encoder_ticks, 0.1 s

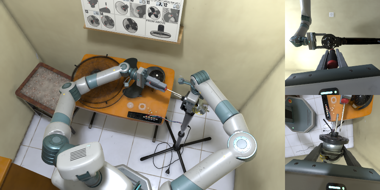R joints 113 32 -110 93 -72 83 -32, 640 -182 984, 0 -2 -100, 100 -2 0, 81. L joints 55 34 -59 85 -32 49 14, 660 3 962, 1 -100 3, -14 -3 -99, 30. Torso joints 626. Base. Camera 37 -262 2259, 36 24 -90, 50 -87 -3
3335,2409,798,3108,1233,2992,1681,81,2670,2440,1378,3011,1684,2605,2202,30,626,0,0,2048

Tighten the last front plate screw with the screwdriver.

3334,2410,798,3109,1233,2990,1681,71,2732,2463,1272,3008,1802,2576,2537,20,627,0,0,2048
